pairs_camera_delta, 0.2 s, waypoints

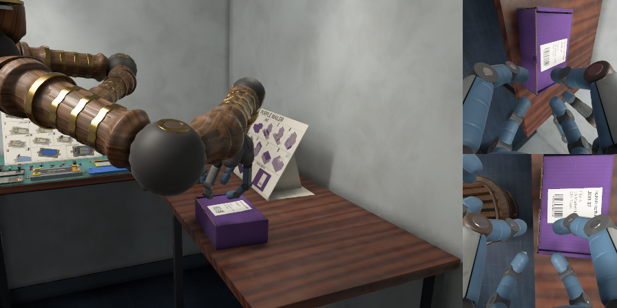R -37 85 1129, -26 79 56, 86 46 -24, 60, tips 0 -39 179, 39 0 179, 0 40 179, -40 0 179. L -167 65 1164, 66 63 40, 26 -69 68, 50, tips 0 35 179, 34 0 179, 0 -35 179, -35 0 179. Base. Camera 538, 1 -97 -25

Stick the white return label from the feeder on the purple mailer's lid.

R: position x=+7 y=-9 z=-40 rotation rx=-0.3 ry=-0.2 rz=+0.3 grip=+1 thumb thumb_x=+0 thumb_y=-1 thumb_z=+0 index index_x=+1 index_y=+0 index_z=+0 middle middle_x=+0 middle_y=+0 middle_z=+0 ring ring_x=+0 ring_y=+0 ring_z=+0 | L: position x=+0 y=+0 z=+1 grip=+1 thumb thumb_x=+0 thumb_y=+0 thumb_z=+0 middle middle_x=+0 middle_y=+0 middle_z=+0 ring ring_x=+0 ring_y=+0 ring_z=+0 | base forward=+0 left=+0 turn_left=+0.0
